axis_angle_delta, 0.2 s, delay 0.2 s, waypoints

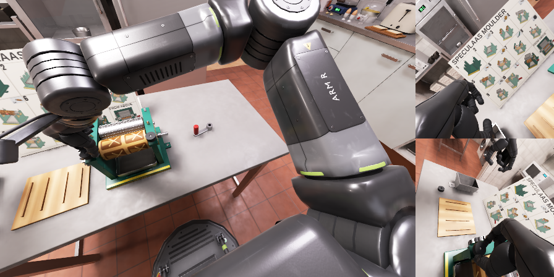R 415 143 956, 0 -1 -100, 63 78 -1, 7, tips 19 32 123, 15 64 124, 7 45 63, -10 43 56, -22 42 51. L 513 418 1013, 0 0 -100, -98 19 0, 17, tips 17 -24 106, 17 -69 107, 6 -44 74, -10 -40 66, -21 -40 59. Base. Camera 142 -32 1263, 52 -29 -80, -40 -91 6

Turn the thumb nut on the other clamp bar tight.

right position: -0.2 0.3 0.0; rotation: 0.59 0.40 -0.70 0.6; gripper: 0.0; thumb: 0.2 1.0 -0.5; index: 0.2 -1.1 -0.4; middle: 0.0 0.0 0.0; ring: 0.0 0.0 0.0; little: 0.0 0.0 0.0
left position: 0.0 0.0 0.0; gripper: 1.9; thumb: 0.0 0.1 0.1; index: 0.0 -0.1 0.1; middle: 0.0 0.0 0.0; ring: 0.0 0.0 0.0; little: -0.1 0.0 -0.1
base: 0.0 0.0 0.0
